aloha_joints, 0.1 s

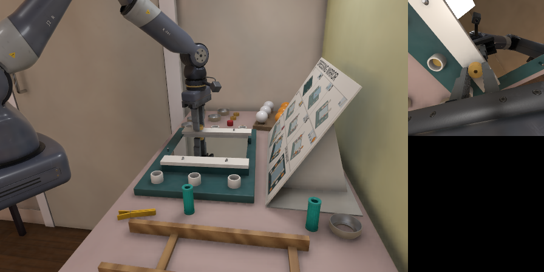R joints 16 54 74 0 51 -119, 564 -142 69, 0 -1 -100, -97 -23 0, 23. Torso joints 535. Base. Camera -58 -734 375, 68 63 -37, 66 -75 -5
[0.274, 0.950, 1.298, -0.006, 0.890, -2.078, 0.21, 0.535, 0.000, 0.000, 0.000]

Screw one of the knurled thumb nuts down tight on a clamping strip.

[0.273, 0.954, 1.295, -0.008, 0.891, -1.675, 0.00, 0.535, 0.000, 0.000, 0.000]
